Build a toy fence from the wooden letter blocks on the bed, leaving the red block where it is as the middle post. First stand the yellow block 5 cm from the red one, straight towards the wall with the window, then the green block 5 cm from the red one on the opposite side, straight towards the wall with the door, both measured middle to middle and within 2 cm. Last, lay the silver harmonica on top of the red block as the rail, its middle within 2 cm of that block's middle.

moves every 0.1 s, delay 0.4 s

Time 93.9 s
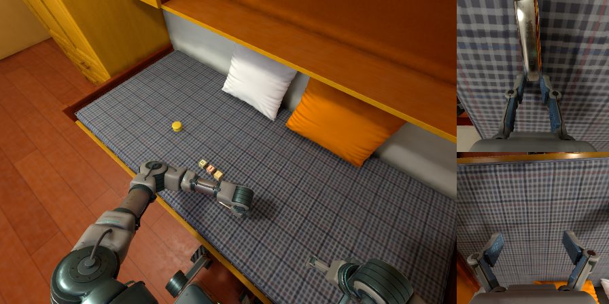C560 R568657243500600500422500563096e607613174 L511713299500600500562500578027e433654316 E539560

hold
L499486500
L499472501
L496461505
L491458511
L483469524
L476485535e473481508
L472495541
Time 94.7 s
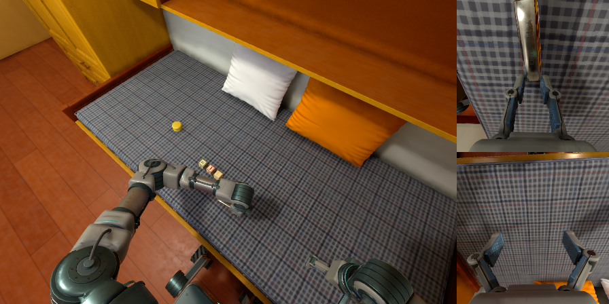C560 R568657243500600500422500563096e607613174 L510703300500600500562500578027e432650318 E539560

L472497542
L471499541
L471499542
L472499541
L472498541
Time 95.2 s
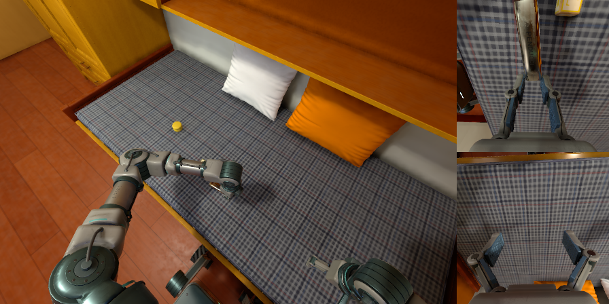C560 R568657243500600500422500563096e607613174 L498695318500600500562500578027e419641322 E539560

L472499541
L472501539
L479505530
L486509519501500500500
L493507509
